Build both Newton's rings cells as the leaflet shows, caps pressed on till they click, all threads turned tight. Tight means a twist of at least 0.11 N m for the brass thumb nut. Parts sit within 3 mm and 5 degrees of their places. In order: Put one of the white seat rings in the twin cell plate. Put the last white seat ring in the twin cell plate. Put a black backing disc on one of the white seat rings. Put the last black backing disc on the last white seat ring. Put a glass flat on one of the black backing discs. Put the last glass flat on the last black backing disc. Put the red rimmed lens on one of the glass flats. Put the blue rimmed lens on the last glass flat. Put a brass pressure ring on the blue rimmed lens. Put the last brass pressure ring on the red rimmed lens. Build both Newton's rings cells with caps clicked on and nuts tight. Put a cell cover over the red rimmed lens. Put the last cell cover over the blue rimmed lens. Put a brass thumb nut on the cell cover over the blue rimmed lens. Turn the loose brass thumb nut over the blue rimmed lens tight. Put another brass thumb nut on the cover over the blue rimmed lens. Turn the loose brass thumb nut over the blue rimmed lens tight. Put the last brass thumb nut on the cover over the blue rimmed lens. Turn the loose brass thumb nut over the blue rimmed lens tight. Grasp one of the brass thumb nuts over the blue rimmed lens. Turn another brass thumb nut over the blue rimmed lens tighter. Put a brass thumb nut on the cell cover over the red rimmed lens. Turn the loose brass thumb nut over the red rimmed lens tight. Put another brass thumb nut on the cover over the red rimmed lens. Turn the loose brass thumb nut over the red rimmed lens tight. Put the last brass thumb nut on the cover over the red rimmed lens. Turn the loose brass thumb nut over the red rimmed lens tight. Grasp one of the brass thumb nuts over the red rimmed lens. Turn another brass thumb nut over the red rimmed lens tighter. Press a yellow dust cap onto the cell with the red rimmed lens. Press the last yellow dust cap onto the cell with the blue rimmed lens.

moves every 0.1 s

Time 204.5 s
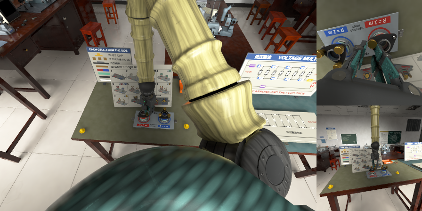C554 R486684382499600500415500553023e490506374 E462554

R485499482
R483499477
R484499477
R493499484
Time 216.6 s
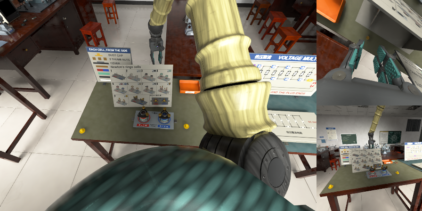C554 R499650463500600499403500477036e523505384 E462554

R500552500
R499552498
R499552498501500501500
R499551498
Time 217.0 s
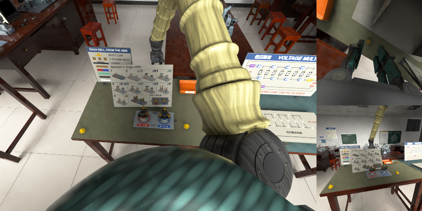C554 R499670463500600499403500476036e521522391 E462554

R499546498
R498534498
R499520497
R499508498
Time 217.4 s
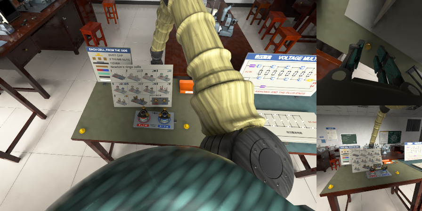C554 R500689463500600499403500476036e519533395 E462554

R499502499
hold
hold
R500504500
